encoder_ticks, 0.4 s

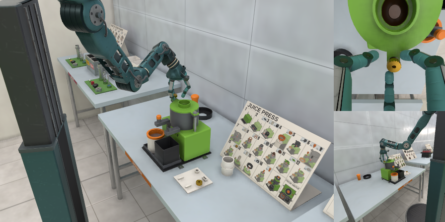R joints -54 29 81 -34 -88 -124, 418 357 267, 0 1 -100, -99 13 0, 46, tips 0 -31 152, 27 16 152, -27 16 152. Torso joints 811. Base. Camera 221 -926 860, 10 88 -46, 99 -13 -2
1438,2374,2969,1662,1050,633,46,0,-31,152,27,16,152,-27,16,152,811,0,0,2048

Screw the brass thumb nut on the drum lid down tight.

1436,2411,2905,1660,1072,651,46,0,-31,152,28,16,152,-27,16,152,811,0,0,2048
